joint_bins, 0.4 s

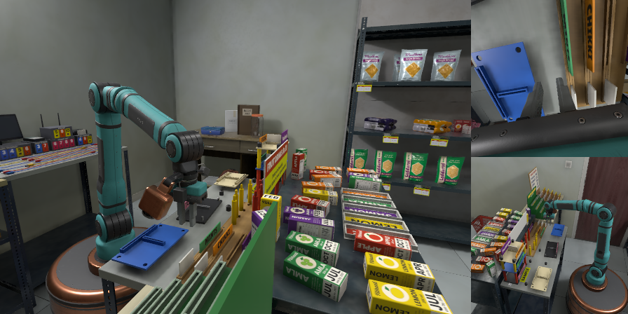R joints -10 3 104 0 73 64, 665 112 95, -1 0 -100, 81 59 0, 23. Base. Camera 1304 -169 458, -79 56 -24, 57 82 1

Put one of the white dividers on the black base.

141 148 107 128 129 117 54 128 128 128
